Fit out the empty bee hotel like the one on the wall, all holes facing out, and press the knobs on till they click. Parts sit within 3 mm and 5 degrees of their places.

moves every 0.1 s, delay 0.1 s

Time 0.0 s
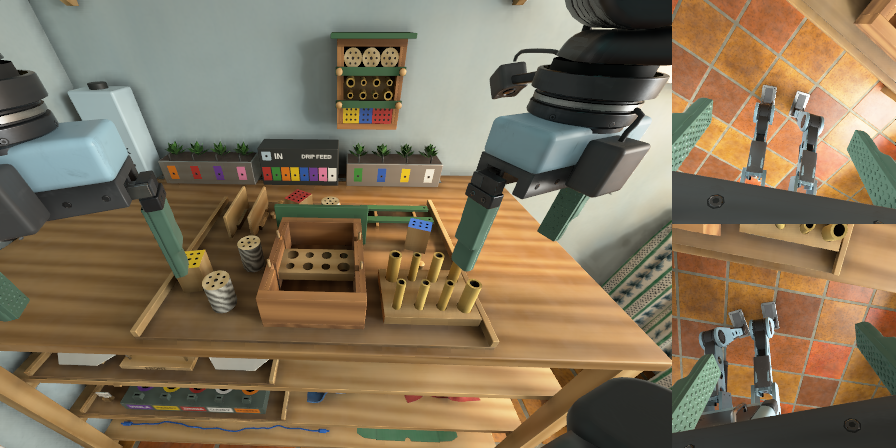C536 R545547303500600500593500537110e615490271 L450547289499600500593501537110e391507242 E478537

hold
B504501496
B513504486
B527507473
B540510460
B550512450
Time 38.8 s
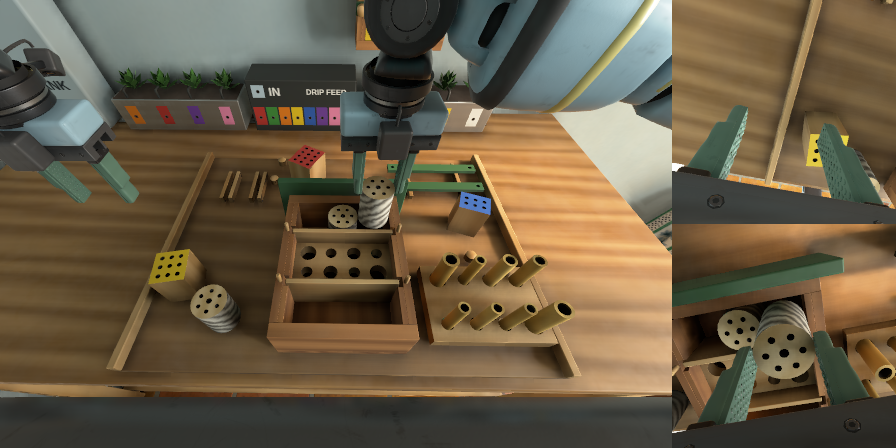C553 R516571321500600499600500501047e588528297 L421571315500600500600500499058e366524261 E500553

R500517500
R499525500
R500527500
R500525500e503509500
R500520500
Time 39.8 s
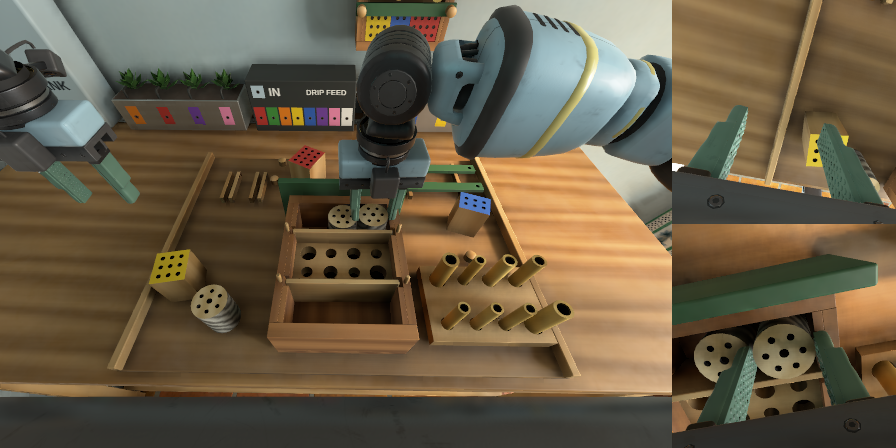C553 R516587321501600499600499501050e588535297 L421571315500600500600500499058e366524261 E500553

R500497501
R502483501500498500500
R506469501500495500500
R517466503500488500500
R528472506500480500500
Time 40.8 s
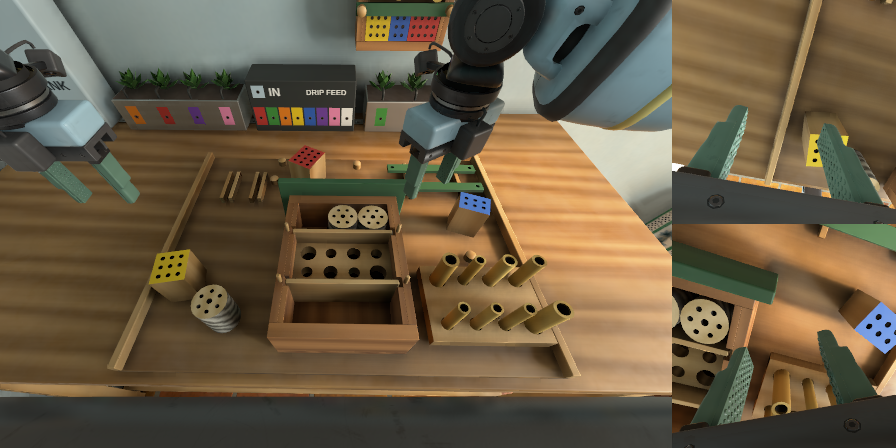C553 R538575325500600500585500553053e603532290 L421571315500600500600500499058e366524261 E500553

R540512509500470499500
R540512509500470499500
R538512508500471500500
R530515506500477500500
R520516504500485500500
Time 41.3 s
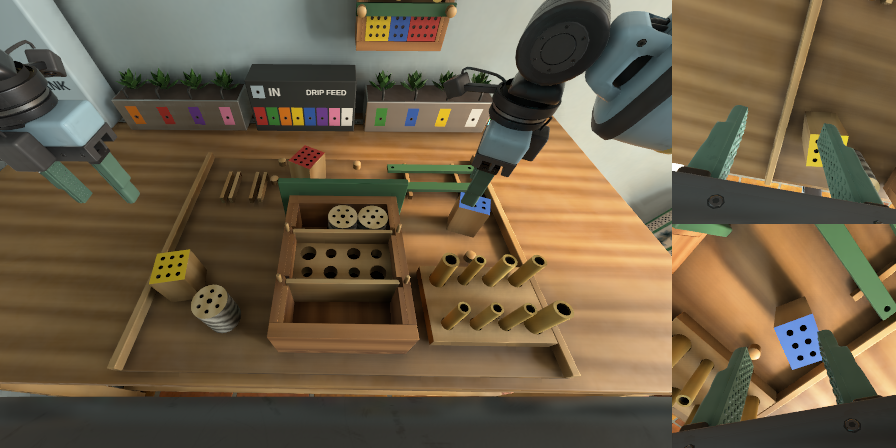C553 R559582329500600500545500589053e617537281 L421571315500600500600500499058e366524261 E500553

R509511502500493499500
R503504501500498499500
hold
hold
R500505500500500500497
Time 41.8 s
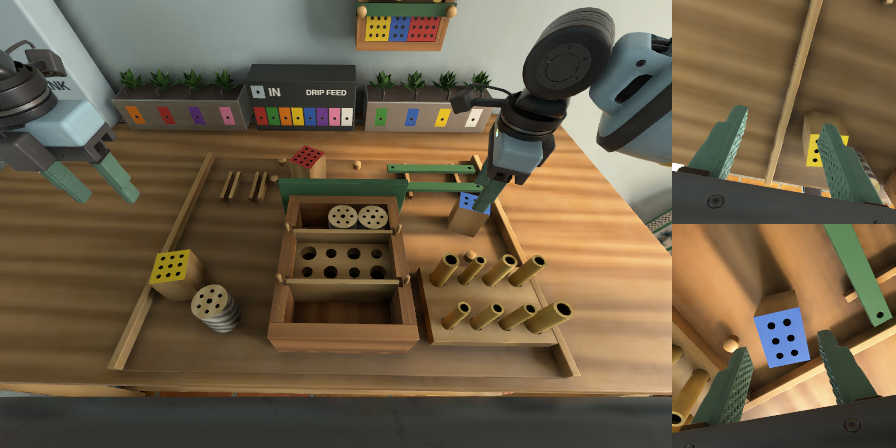C553 R563585330500600500536500593053e620540279 L421571315500600500600500499058e366524261 E500553

R499511500
R499516499
R500519500e501505499
R500517500
R500513500
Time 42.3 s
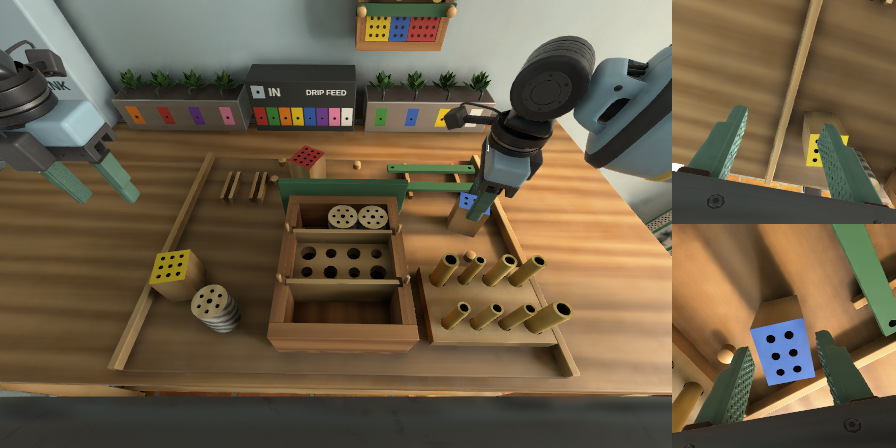C553 R563593330501600500536500593050e620542279 L421571315500600500600500499058e366524261 E500553

R500508500
hold
hold
hold
R500499500499500500460
R500500500499500500460
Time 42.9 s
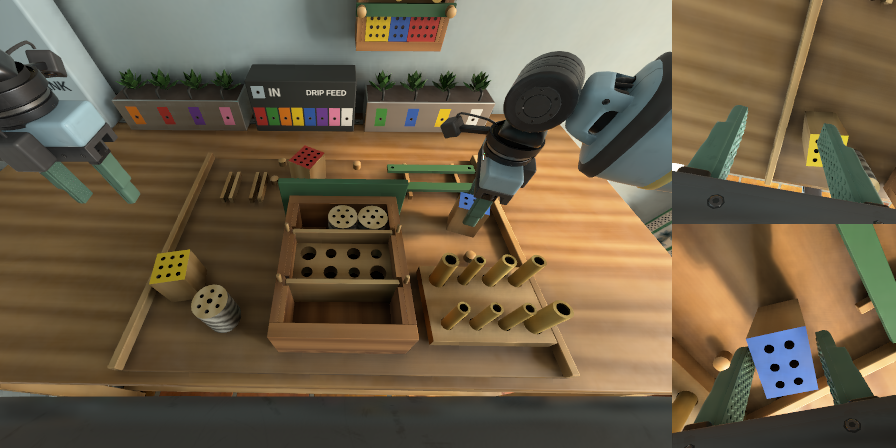C553 R563596330501600500536500593050e620543279 L421571315500600500600500499058e366524261 E500553

R500500500500500500460
R500500500500500500490
R500493500500500500490
R499480499500500500490
R496466497500502500500
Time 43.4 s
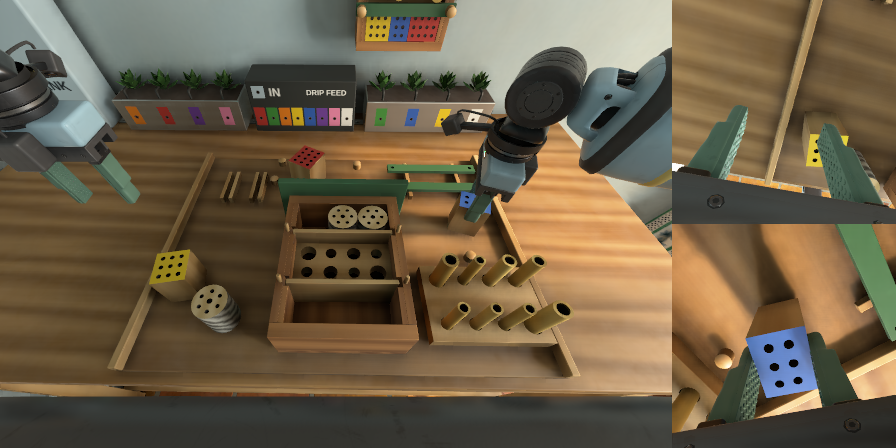C553 R562593330500600499536501593038e620543279 L421571315500600500600500499058e366524261 E500553

R490456492500506500500
R482455486500511500500e493477505
R473461480500516500500
R466472474500519500500
R461481470500522500500
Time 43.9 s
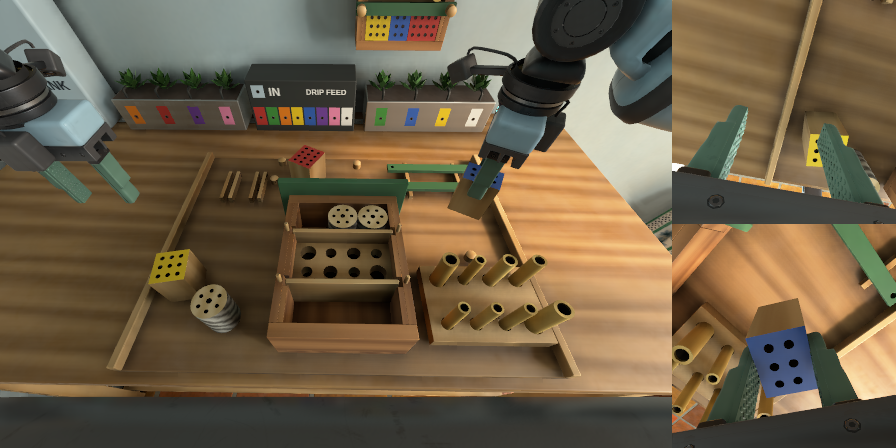C553 R553572323500600500553500585038e617533281 L421571315500600500600500499058e366524261 E500553

R459486468499524500500
R458488468499525500500e477484513
R458489468500525501500
R458490468500525501500
R458490468500525500500
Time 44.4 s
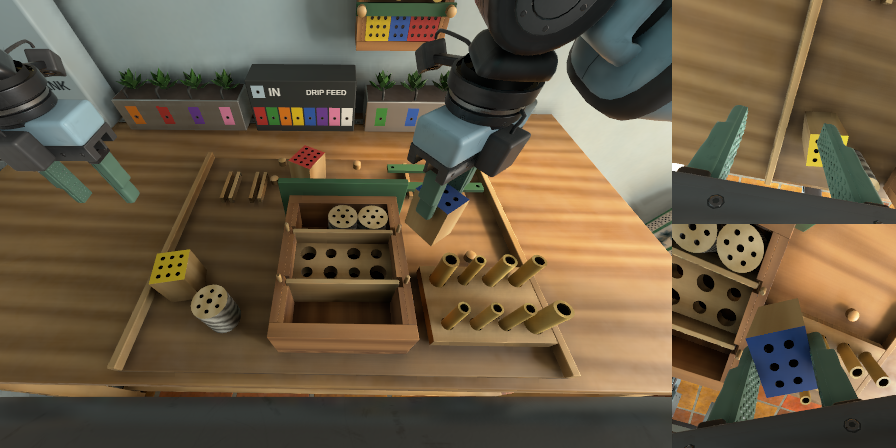C553 R531565306500600500584500554038e605525288 L421571315500600500600500499058e366524261 E500553

R458489468499525500500
R458490468499525501500e464477508
R458493468500525501500
R464504471500522500500
R473521478500516500500
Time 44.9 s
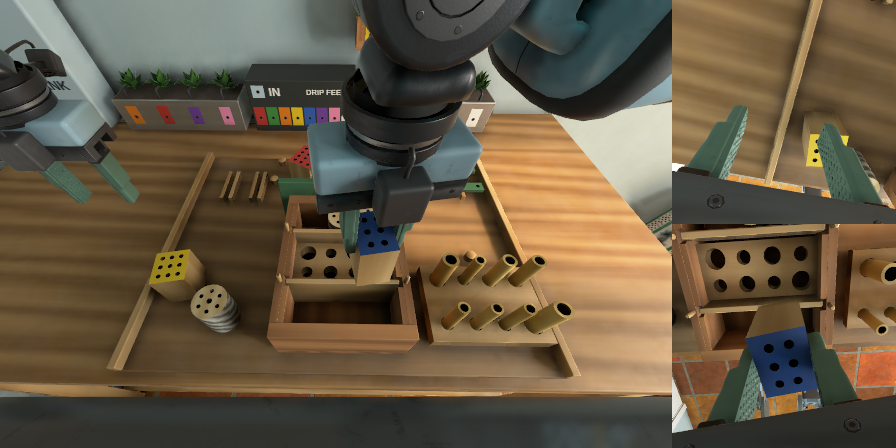C553 R508560289501600500599499511038e586514294 L421571315500600500600500499058e366524261 E500553

R483529487500510501500
R492527495
R498518499
hold
R501501500500501500500
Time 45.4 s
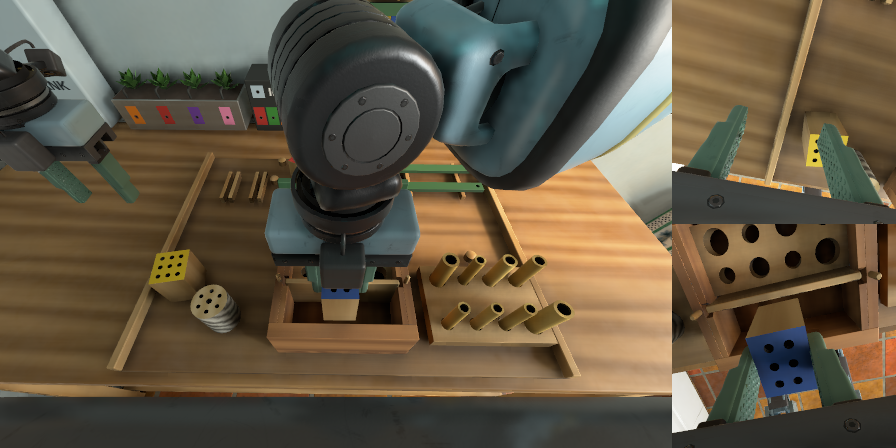C553 R501572284500600500600500499038e577517297 L421571315500600500600500499058e366524261 E500553

hold
hold
R500501500
R499503500
R499505500
R500506500
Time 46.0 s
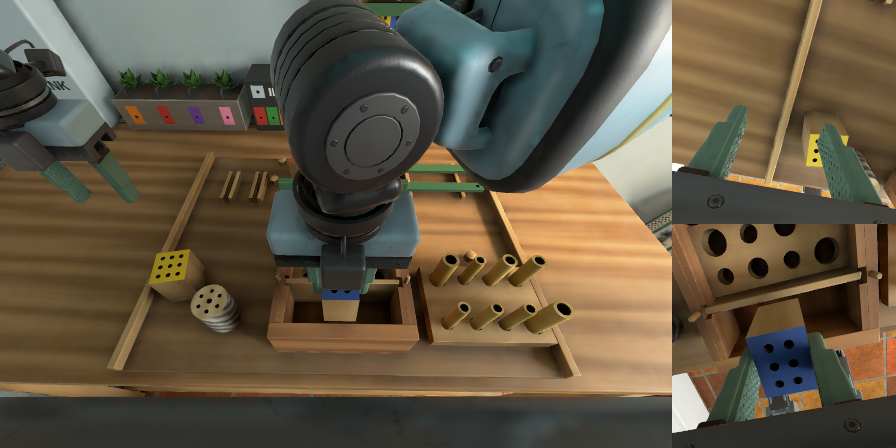C553 R501573284500600500600500498038e577518297 L421571315500600500600500499058e366524261 E500553

R500506500
R500504500
R500502500
hold
hold
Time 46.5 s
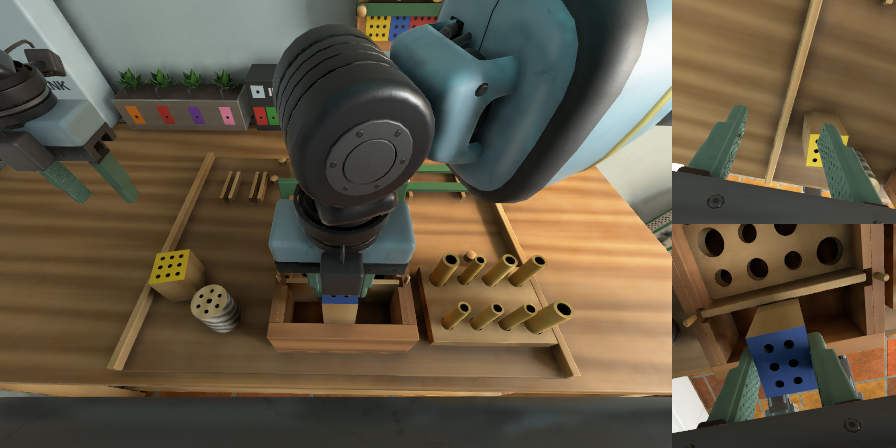C553 R501576284500600500600500498038e577519297 L421571315500600500600500499058e366524261 E500553

hold
R500505500
R500512500
R500518500
R500521500
R500523500e499511503
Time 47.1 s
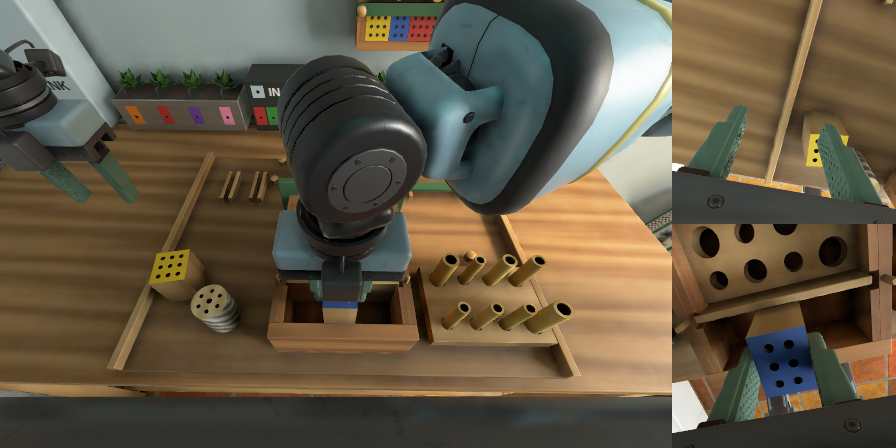C553 R501580284500600500600500498038e577522298 L421571315500600500600500499058e366524261 E500553

R500523499e499508502
R500519499
R500515499
R499507500
hold
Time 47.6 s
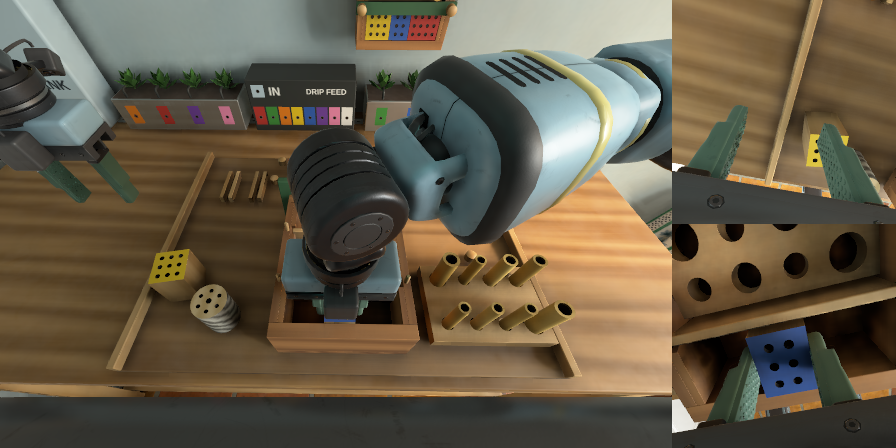C553 R501591284500600500600500498038e576526299 L421571315500600500600500499058e366524261 E500553

hold
hold
R500500500500500500511 L500500500500500500503
hold
hold
hold
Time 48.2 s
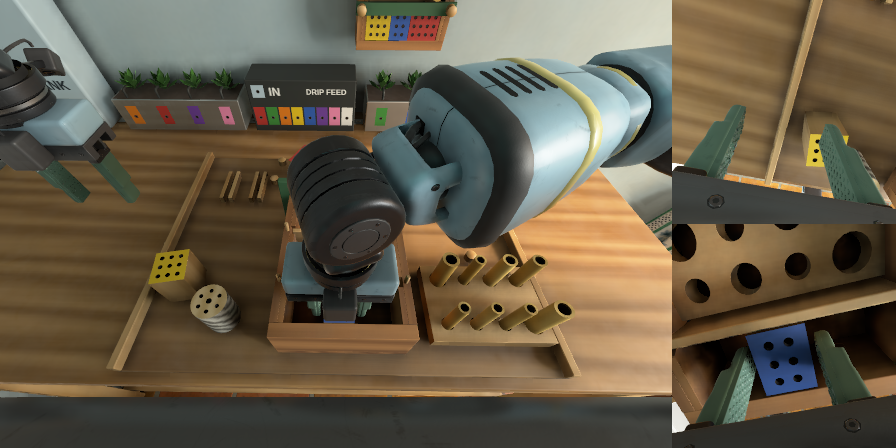C553 R501592284500600500600500498049e576527299 L421571315500600500600500499061e366524261 E500553

R502490501 L506500495500499500500
R504473501 L516501485500496500500
R511461504 L526503476500493500500
R523458508 L533505470500491500500
R535465513 L532512471499491500500
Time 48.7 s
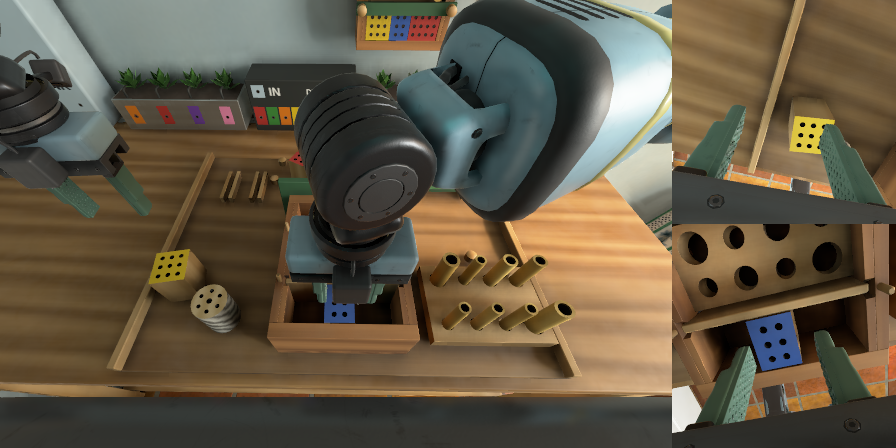C553 R505579285500600500600500498049e579522298 L428572308499600500600501506061e367524261 E500553

R545475516 L527522476499493500500
R550487518e551500479 L518529484500495499500
R552495519e551505476 L509529492
R552499519e549510474 L503521497
R553500519e545512472
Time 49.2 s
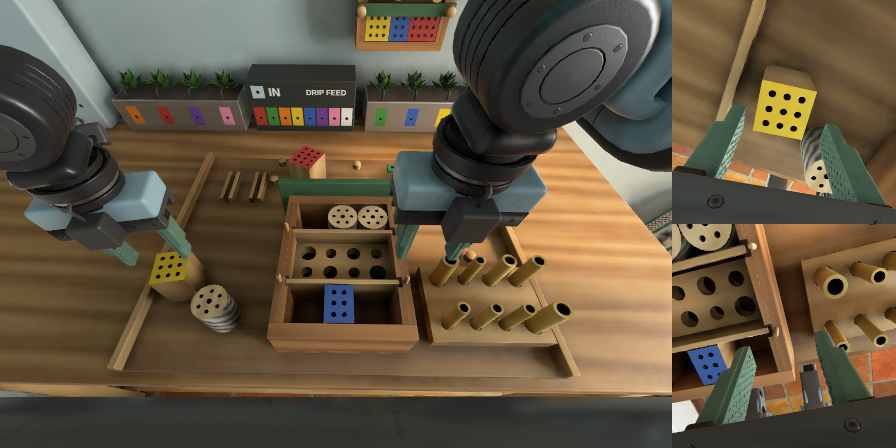C553 R530570294499600500600501498049e604520287 L439584298500600500599500516061e369526265 E500553

R554500519e540511470 L500501500
R554501519e536511469
R553500519
R553500519
R552500519
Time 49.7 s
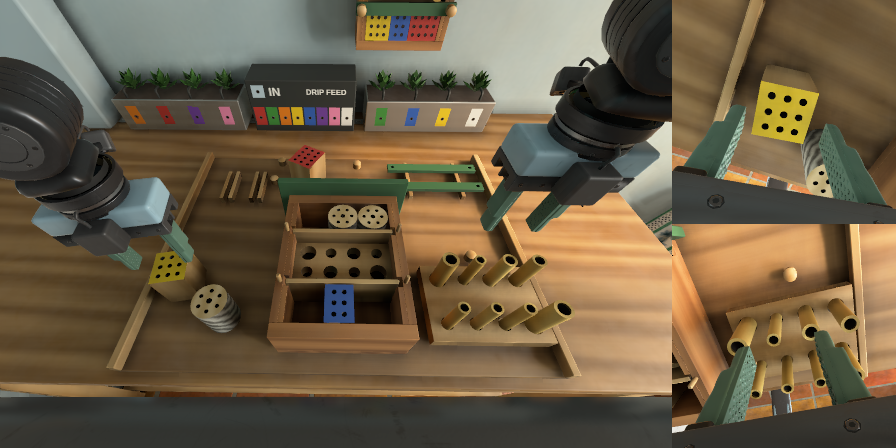C553 R559570304499600499600501498049e626527271 L439585298500600500599500515061e369527265 E500553

R552500519
R548501517
R541502515e511503482
R528502510
R513501505
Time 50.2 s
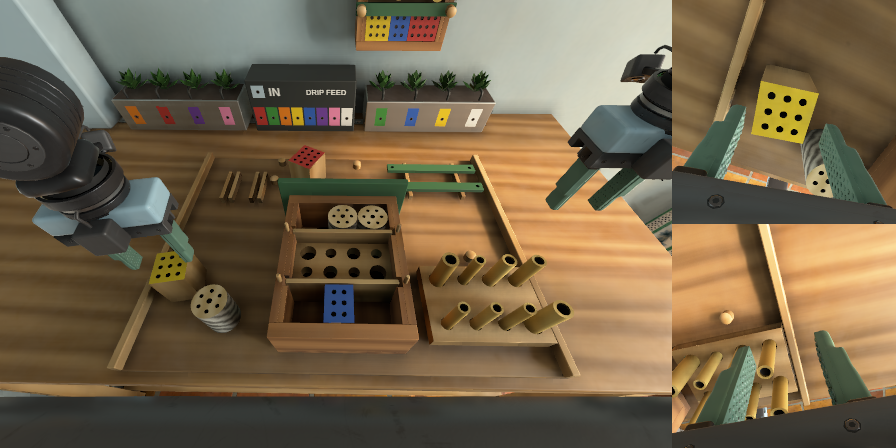C553 R584571312499600499600501498049e635532258 L439585298500600500599500515061e369527265 E500553

hold
hold
hold
hold
L500506500
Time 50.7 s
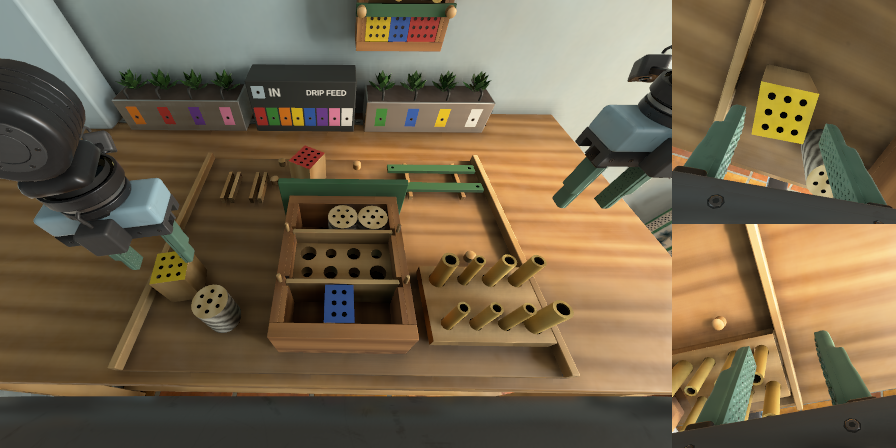C553 R586571313499600499600501498049e636532257 L439586298500600500599500515061e369527265 E500553

L500511500500500501500
L500513500
L500512500
L500508500
hold
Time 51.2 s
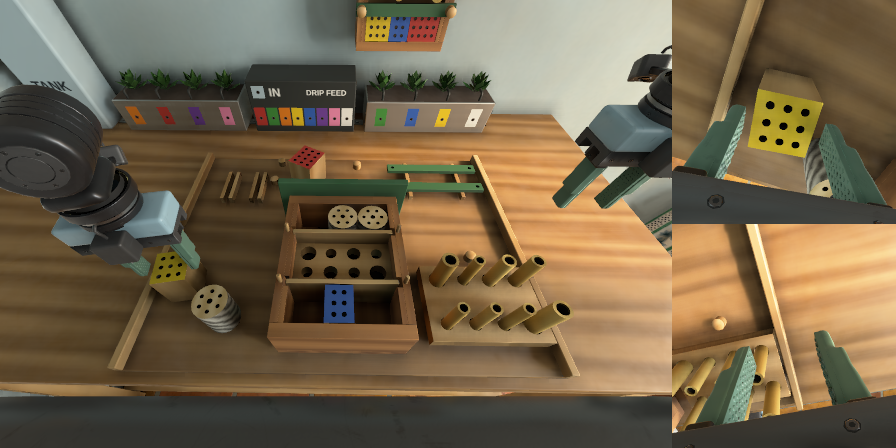C553 R586571313499600499600501498049e636532257 L439591298499600500599501515061e369529266 E500553

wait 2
L500500500500500500460
L500500500500500500460
L500500500500500500460
L500500500500500500490
L500493500500500500490
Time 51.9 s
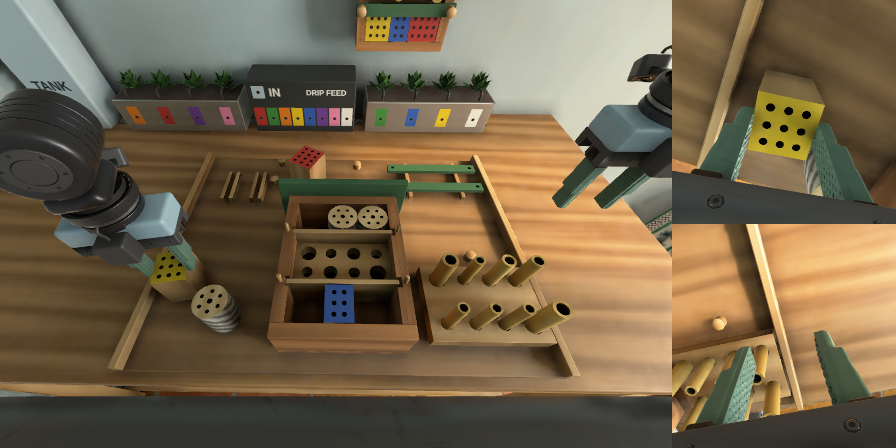C553 R586571313499600499600501498049e636532257 L439591298499600500599501515048e369530266 E500553

L500480500500500500490
L503466500e502483498
L508456498e506478501
L517455495499502500500e511477507
R500499500 L528460492499503500500e518475514
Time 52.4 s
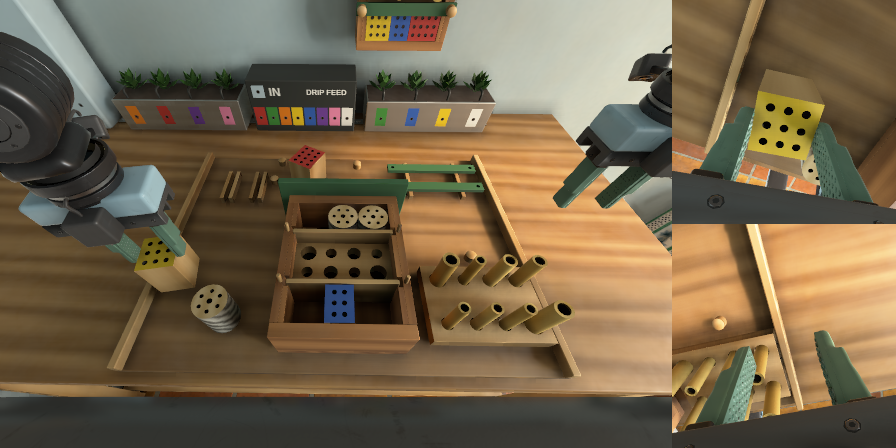C553 R586571313499600499600501498049e636532257 L440578298499600500599501515048e370523266 E500553

L538470489500504500500e525475520
L545480487500504500500e532476524
L549488486500505500500
L550493486500505499500
L550496485500505499500
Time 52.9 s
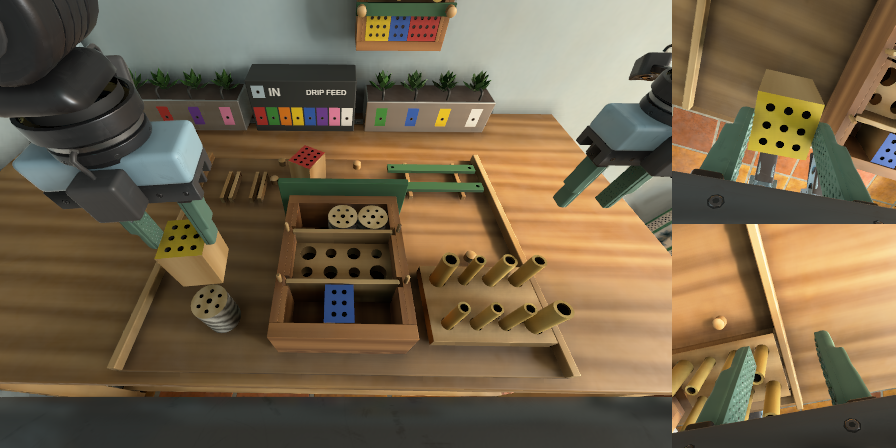C553 R586571313499600499600501498049e636532257 L460564292499600500600501508048e385510277 E500553

L549497486500505499500e544485521
L547500486500504500500e545486518
L543505487500504500500e543491516
L531511491e532499513
L516516496500502499500e516505509
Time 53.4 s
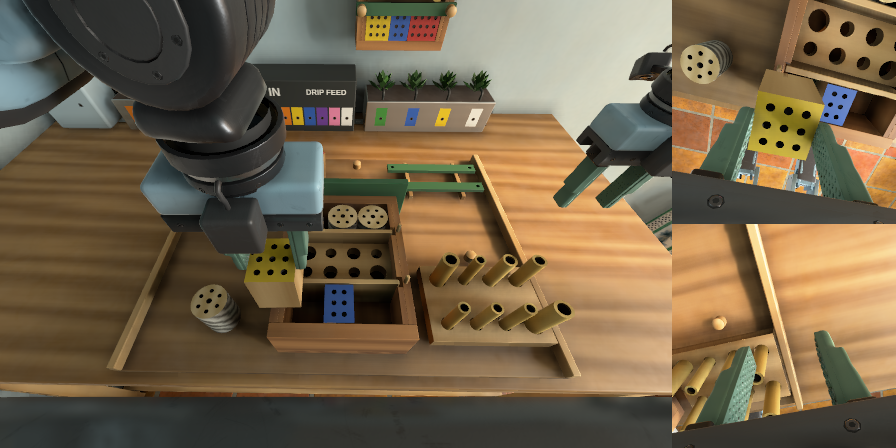C553 R586571313499600499600501498049e636532257 L485563284499600500600501500048e409503288 E500553

L504515499e505507505
Le500503501
hold
L500500500
L500500500
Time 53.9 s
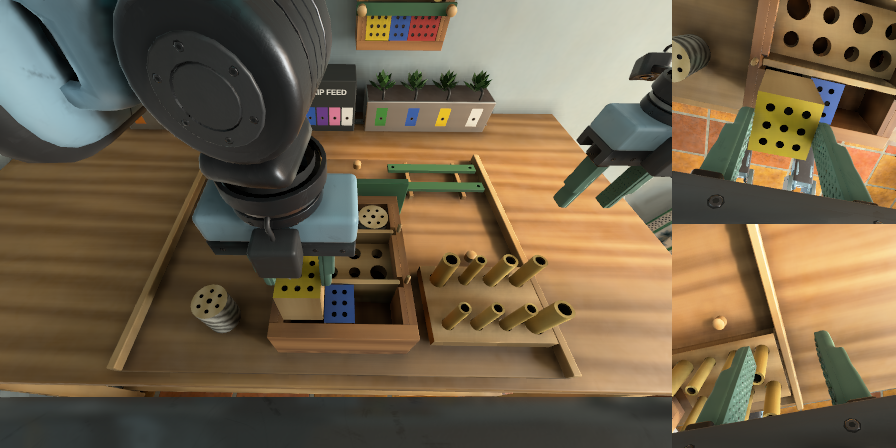C553 R586571313499600499600501498049e636532257 L489568283499600500600501498048e413505290 E500553

L500501500
L500503500
L499505500
L499506500
L500506500
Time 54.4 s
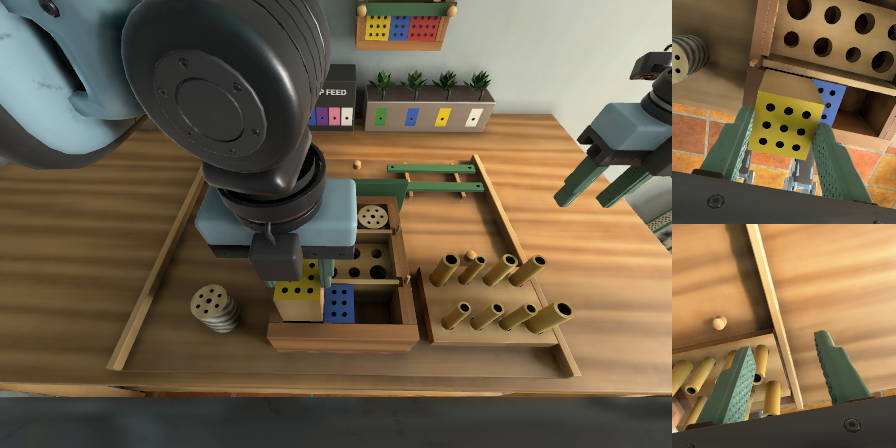C553 R586571313499600499600501498049e636532257 L489570283499600500600501498048e413505291 E500553

L500505500
hold
hold
hold
L500508500500500500508
L500517500
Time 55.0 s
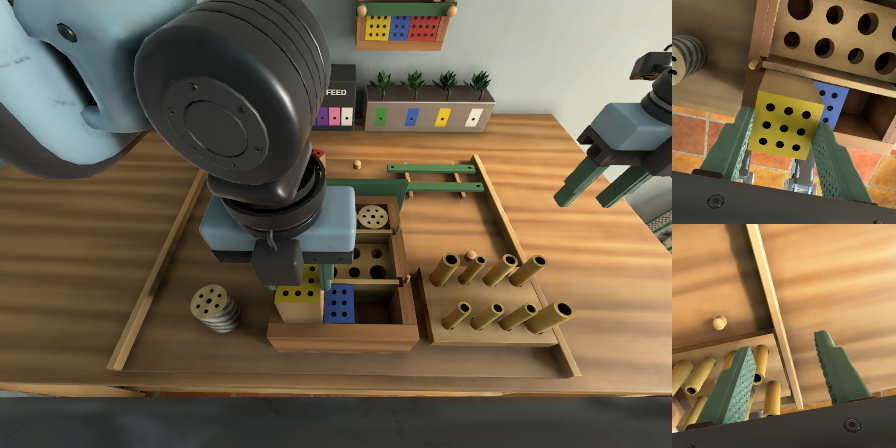C553 R586571313499600499600501498049e636532257 L489572283499600500600501498048e413506291 E500553

L500524500
L500526500
L500525500e504509505
L500520500
L500511500
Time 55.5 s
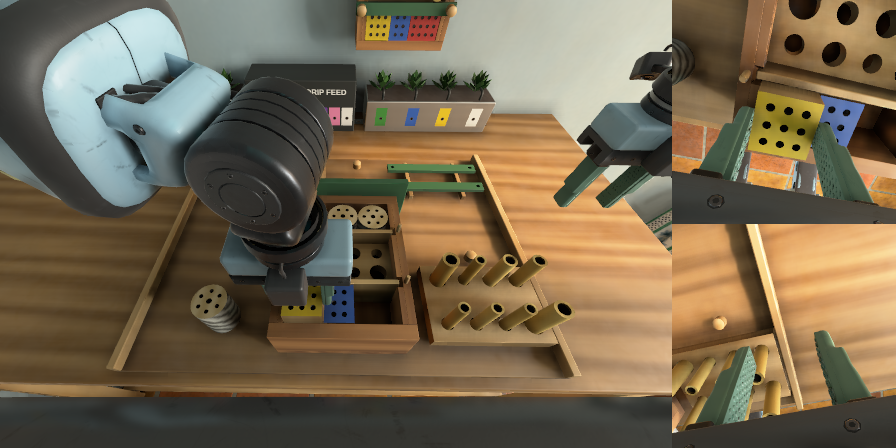C553 R586571313499600499600501498049e636532257 L489584283499600500600501498048e415512294 E500553

hold
hold
L500500500500500500511
hold
hold
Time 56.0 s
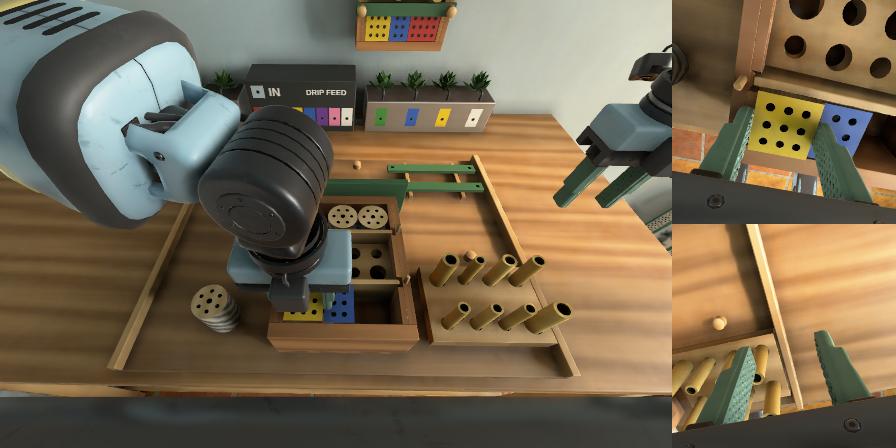C553 R586571313499600499600501498049e636532257 L489587283500600500600500498055e415513295 E500553

hold
L500497500
L497485500
L492474501499501500500
L478475501497505500500
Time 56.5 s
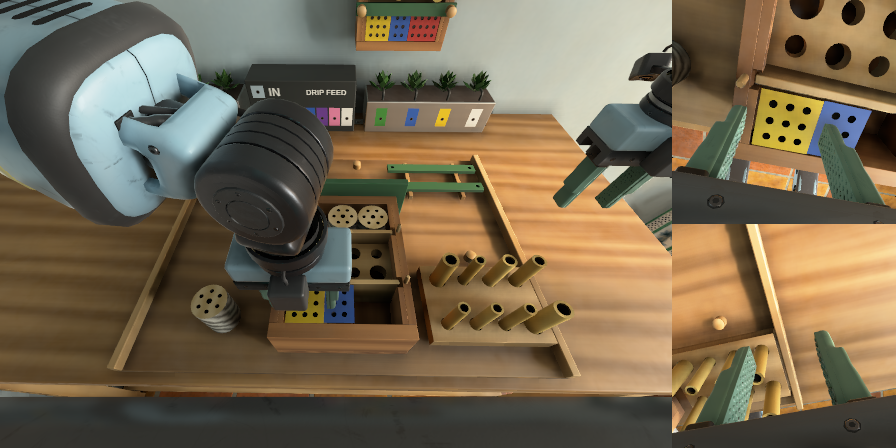C553 R586571313499600499600501498049e636532257 L489584283499600500600501498059e414512294 E500553

L464482502496508500500
L456496502495510501500
L454507501494511501500e458514482
L455513502494510501500
L459513502495509502500
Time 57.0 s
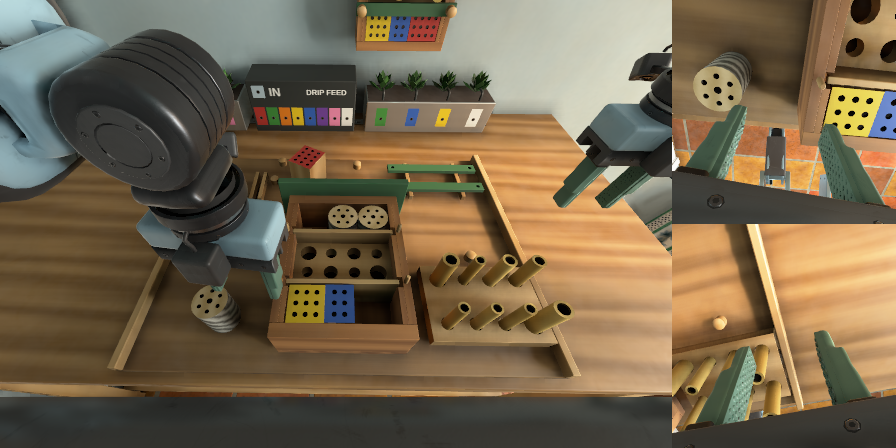C553 R586571313499600499600501498049e636532257 L471578284498600492599500483059e395515286 E500553

L469515501496507502500
L481515501498505501500
L492510500
L498504500
hold
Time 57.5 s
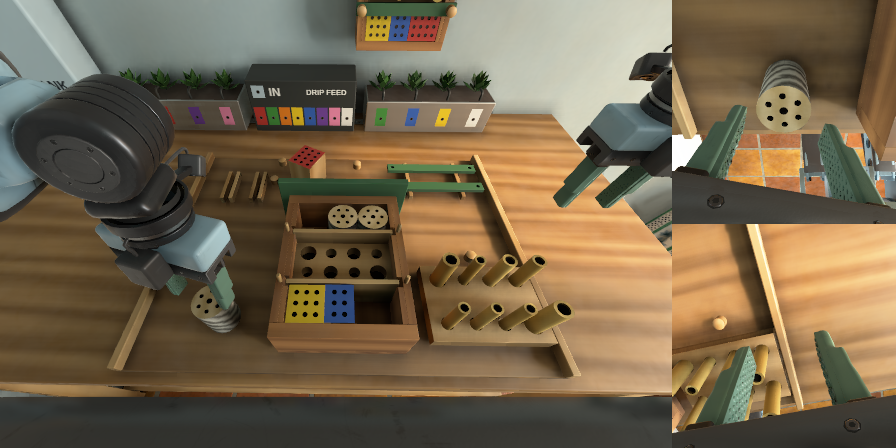C553 R586571313499600499600501498049e636532257 L457585285496599487596500472059e383522280 E500553

hold
L500505500
L500511500
L500514500
L500513501
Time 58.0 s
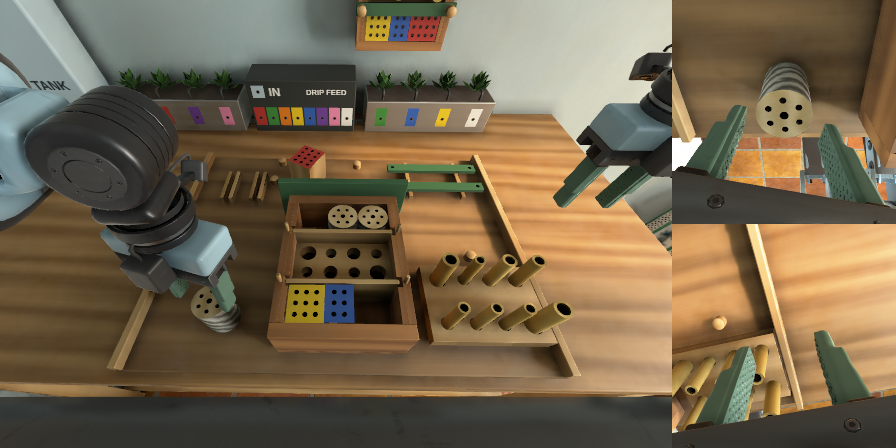C553 R586571313499600499600501498049e636532257 L456587285496599487596501472059e383524280 E500553

L500508500
hold
hold
hold
L500500500500500500460
L500500500500500500460
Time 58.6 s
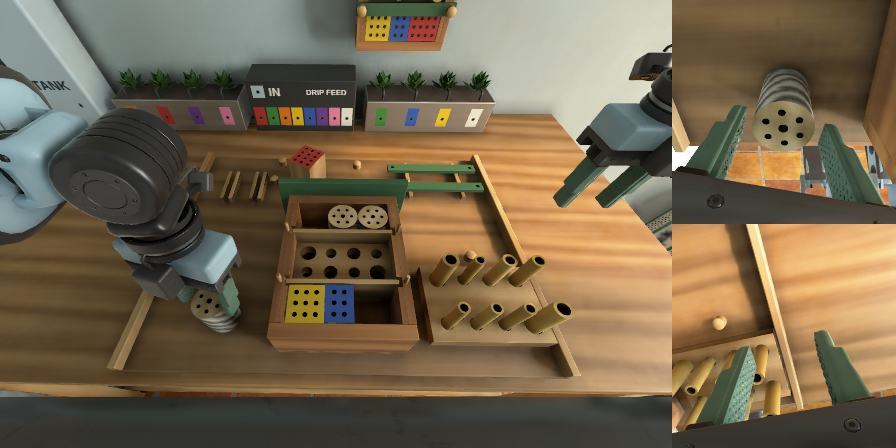C553 R586571313499600499600501498049e636532257 L457591285496599487596501472059e383526281 E500553

L500500500500500500460
L500500500500500500490
L500493501500500500490
L501480502499499500490e501487497
L505467505500498500500
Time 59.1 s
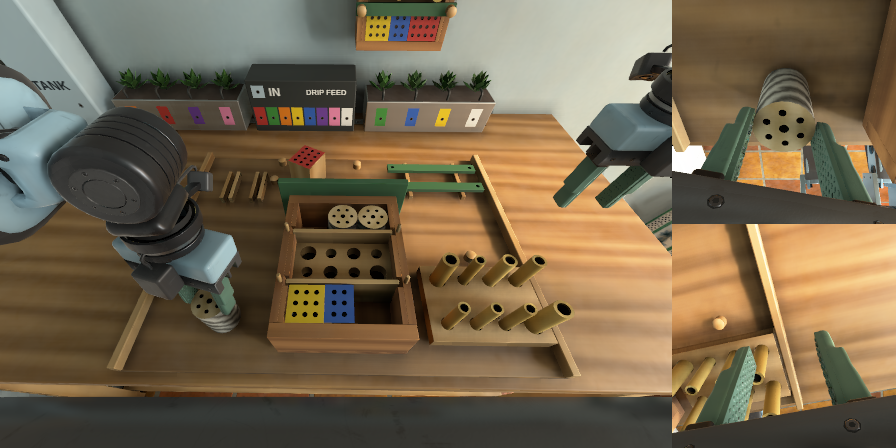C553 R586571313499600499600501498049e636532257 L457590285496599487596500472047e383525281 E500553

L510459510500496500500
L516458516500494500500
L522462522500491500500
L527468527500489500500e528480512
L529475531500488500500e530483513
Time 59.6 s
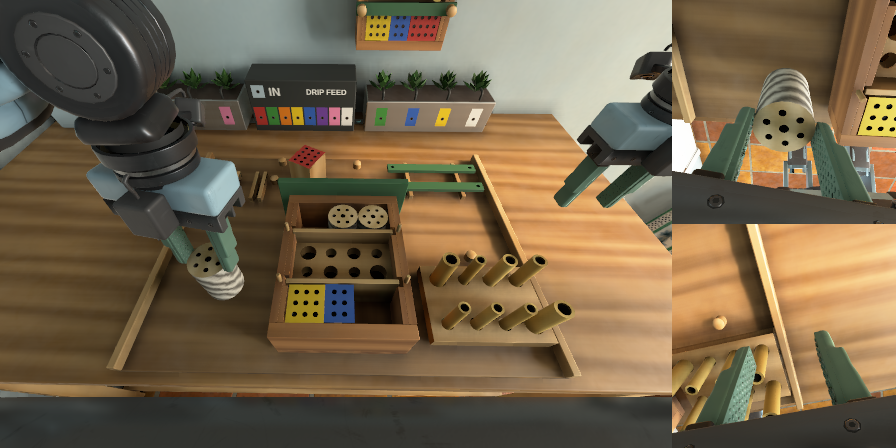C553 R586571313499600499600501498049e636532257 L463570291497599486598501482047e390515282 E500553

L531480533500487500500e533487514
L532483534500487500500
L533485534500487500500
L534489535501486500500
L530502531501487500500
